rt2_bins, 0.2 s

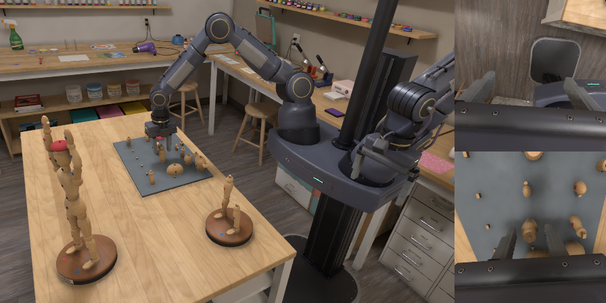R 468 -463 64, 0 0 -100, -99 10 0, 45. L 240 254 266, 0 0 -100, 0 -100 0, 110. Base. Camera 923 499 707, -54 -66 -52, -80 60 7

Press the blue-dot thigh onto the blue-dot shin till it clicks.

0 128 128 116 128 128 128 152 128 128 128 128 128 128 0 128 128 128
